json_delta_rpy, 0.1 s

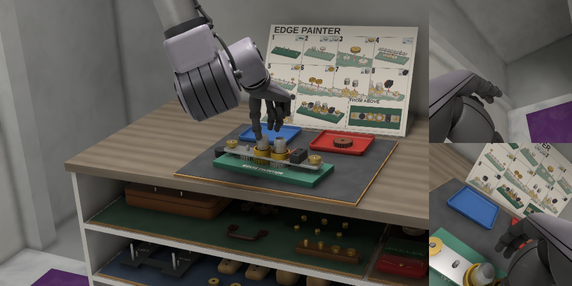R 361 -413 107, 0 0 -100, 88 -48 0, 52, tips 15 14 124, 24 80 126, 5 80 126, -11 40 65, -27 37 59. L 592 425 230, 0 0 -100, -100 0 0, 96, tips 15 12 123, 26 -105 124, 5 -106 125, -16 -106 122, -40 -102 103. Base. Camera -985 -478 599, 92 13 -36, 11 -99 -7

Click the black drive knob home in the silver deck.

{"right": {"position": {"x": 12.5, "y": 19.9, "z": -2.8}, "rotation": {"roll": 0.0, "pitch": 0.0, "yaw": -0.3}}}
